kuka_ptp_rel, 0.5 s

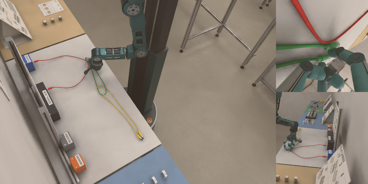R joints 33 -19 108 -9 -87 77, 190 -221 869, -26 -71 -65, -22 -61 76, 32, tips 0 29 106, 19 11 153, -19 11 153. Torso joints 811. Base. Camera 801 755 2256, -42 -35 -84, -75 65 10

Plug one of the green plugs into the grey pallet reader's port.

PTP_REL {A1 -1.01, A2 0.93, A3 -0.69, A4 -0.07, A5 -0.58, A6 2.25}
